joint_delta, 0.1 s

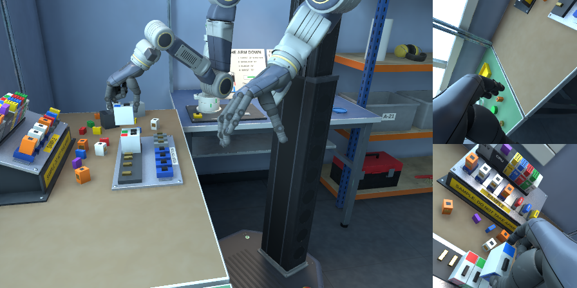R joints 19 6 -30 117 -17 -90 29, 440 -195 947, 1 0 -100, 93 -37 1, 31, tips 15 15 124, 14 77 125, 7 44 63, -10 41 57, -22 41 52. L joints -81 30 116 142 0 -93 -77, 341 280 1003, 15 36 -92, -92 38 0, 96, tips 15 12 123, 21 -106 124, 4 -106 125, -13 -107 122, -28 -104 102. Torso joints 658. Base. Camera 727 716 1244, -52 -75 -40, -83 56 3

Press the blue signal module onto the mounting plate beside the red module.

R453540438461473467602485t503538489i506463488m500501499r500500500l500501499 L500500500500501499500500 B500500500
